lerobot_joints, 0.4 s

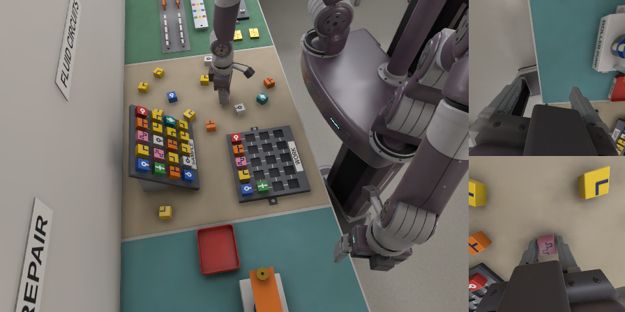R joints 15 22 42 105 1 11 11, 353 -264 23, 0 0 -100, -46 -89 0, 38. L joints 46 11 15 124 0 31 19, 266 400 167, -1 -1 -100, 91 -42 0, 94. Torso joints 751. Base. Camera 572 498 868, -17 -52 -84, -94 34 -2
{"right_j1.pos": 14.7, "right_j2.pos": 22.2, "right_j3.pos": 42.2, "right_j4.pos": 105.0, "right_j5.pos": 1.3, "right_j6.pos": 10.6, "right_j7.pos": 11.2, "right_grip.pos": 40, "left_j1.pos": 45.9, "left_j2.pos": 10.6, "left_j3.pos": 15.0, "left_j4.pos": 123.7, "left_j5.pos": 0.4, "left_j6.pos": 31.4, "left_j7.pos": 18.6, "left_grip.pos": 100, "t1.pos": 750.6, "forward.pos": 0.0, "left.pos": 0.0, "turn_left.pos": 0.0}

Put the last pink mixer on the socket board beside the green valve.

{"right_j1.pos": 14.7, "right_j2.pos": 20.9, "right_j3.pos": 41.6, "right_j4.pos": 105.9, "right_j5.pos": 1.0, "right_j6.pos": 11.6, "right_j7.pos": 11.5, "right_grip.pos": 0, "left_j1.pos": 45.9, "left_j2.pos": 10.6, "left_j3.pos": 15.1, "left_j4.pos": 123.7, "left_j5.pos": 0.4, "left_j6.pos": 31.4, "left_j7.pos": 18.6, "left_grip.pos": 100, "t1.pos": 750.7, "forward.pos": -0.1, "left.pos": -0.1, "turn_left.pos": 0.0}
